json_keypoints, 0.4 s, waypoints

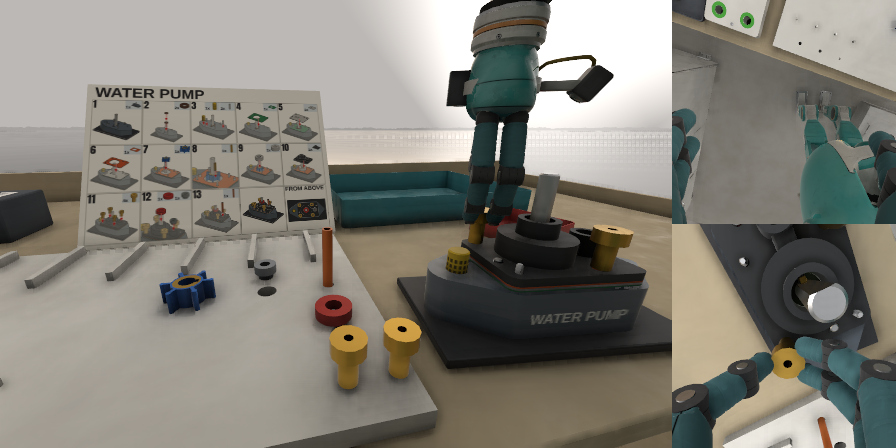R 379 -326 110, -1 0 -100, -70 71 1, 16, tips 0 -16 145, 12 16 146, -12 17 146. L 344 276 397, 0 0 -100, 0 -100 0, 126, tips 0 75 145, 12 -74 147, -12 -74 147. Base. Head -29 18. Camera 190 -44 189, 83 -45 -31, -48 -88 0
{"right": {"points": [379.4, -325.9, 230.2, 391.2, -338.3, 110.1, 366.2, -313.0, 110.3], "thumb": [0.0, -16.0, 144.7], "index": [11.5, 16.4, 145.9], "middle": [-11.5, 17.1, 146.3]}, "left": {"points": [344.3, 275.7, 517.5, 344.3, 202.6, 397.5, 344.0, 348.7, 397.4], "thumb": [0.0, 75.1, 145.4], "index": [11.5, -74.1, 146.5], "middle": [-11.5, -74.1, 146.5]}, "base": [0.0, 0.0, 0.000], "head": [-0.499, 0.319]}

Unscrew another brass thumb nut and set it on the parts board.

{"right": {"points": [379.3, -324.7, 230.2, 388.6, -326.6, 110.2, 368.5, -323.3, 110.3], "thumb": [0.0, -2.1, 138.8], "index": [11.5, 5.2, 142.1], "middle": [-11.5, 5.0, 141.3]}, "left": {"points": [343.8, 275.5, 517.7, 343.9, 202.4, 397.8, 343.6, 348.5, 397.7]}, "head": [-0.496, 0.317]}
